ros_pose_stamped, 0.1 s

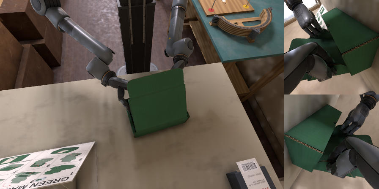R 514 -134 915, 98 4 -20, -3 100 6, 0, tips 17 35 122, 24 49 123, 6 50 124, -13 55 120. L 499 74 920, 96 16 -21, -18 98 -5, 0, tips 17 -38 123, 24 -52 123, 6 -53 124, -14 -57 120. Base. Camera 776 -146 1520, -45 10 -89, 20 98 1
right_pose: {position: {x: 0.5144, y: -0.1337, z: 0.9154}, orientation: {x: 0.007, y: 0.774, z: 0.033, w: 0.632}}
right_gripper: {position: 0.0000}
right_thumb: {thumb_x: 0.0171, thumb_y: 0.0353, thumb_z: 0.1223}
right_index: {index_x: 0.0237, index_y: 0.0488, index_z: 0.1225}
right_middle: {middle_x: 0.0056, middle_y: 0.0501, middle_z: 0.1237}
right_ring: {ring_x: -0.0133, ring_y: 0.0553, ring_z: 0.1197}
left_pose: {position: {x: 0.4992, y: 0.0739, z: 0.9201}, orientation: {x: -0.086, y: 0.774, z: 0.035, w: 0.627}}
left_gripper: {position: 0.0000}
left_thumb: {thumb_x: 0.0170, thumb_y: -0.0385, thumb_z: 0.1229}
left_index: {index_x: 0.0239, index_y: -0.0519, index_z: 0.1235}
left_middle: {middle_x: 0.0056, middle_y: -0.0532, middle_z: 0.1244}
left_ring: {ring_x: -0.0135, ring_y: -0.0572, ring_z: 0.1198}
base: {forward: 0.0000, left: 0.0000, turn_left: 0.000}

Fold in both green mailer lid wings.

right_pose: {position: {x: 0.5134, y: -0.1402, z: 0.9032}, orientation: {x: -0.017, y: 0.743, z: 0.034, w: 0.669}}
right_gripper: {position: 0.0001}
right_thumb: {thumb_x: 0.0185, thumb_y: 0.0551, thumb_z: 0.1143}
right_index: {index_x: 0.0227, index_y: 0.0382, index_z: 0.1175}
right_middle: {middle_x: 0.0056, middle_y: 0.0432, middle_z: 0.1195}
right_ring: {ring_x: -0.0134, ring_y: 0.0552, ring_z: 0.1197}
left_pose: {position: {x: 0.4967, y: 0.0799, z: 0.9069}, orientation: {x: -0.063, y: 0.744, z: 0.038, w: 0.664}}
left_thumb: {thumb_x: 0.0191, thumb_y: -0.0596, thumb_z: 0.1138}
left_index: {index_x: 0.0230, index_y: -0.0401, index_z: 0.1183}
left_middle: {middle_x: 0.0056, middle_y: -0.0448, middle_z: 0.1199}
left_ring: {ring_x: -0.0136, ring_y: -0.0571, ring_z: 0.1198}
